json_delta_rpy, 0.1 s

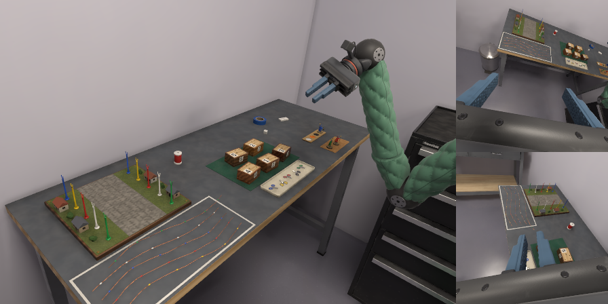R 448 -591 322, 84 16 -52, 38 -86 35, 17. L 656 88 413, 28 -75 -60, -87 -46 16, 110. Camera 931 164 599, -27 -83 -49, -96 27 8

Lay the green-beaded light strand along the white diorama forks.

{"right": {"position": {"x": 0.1, "y": -0.1, "z": 9.2}}, "left": {"position": {"x": 0.0, "y": 0.3, "z": 9.3}}}
